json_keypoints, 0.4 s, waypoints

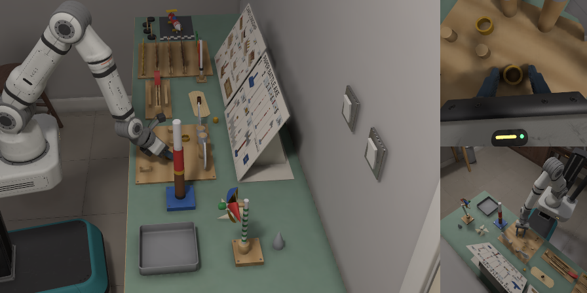R 538 -92 19, 59 24 -77, 38 -92 1, 50. Base. Camera 309 -1521 1167, 22 76 -61, 96 -27 1
{"arm": {"points": [467.1, -120.1, 111.8, 524.2, -59.2, 18.7, 550.9, -124.1, 19.1]}, "base": [0.0, 0.0, 0.000]}

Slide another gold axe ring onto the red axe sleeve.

{"arm": {"points": [468.2, -119.5, 109.6, 528.8, -67.7, 16.5, 547.9, -114.0, 16.6]}}
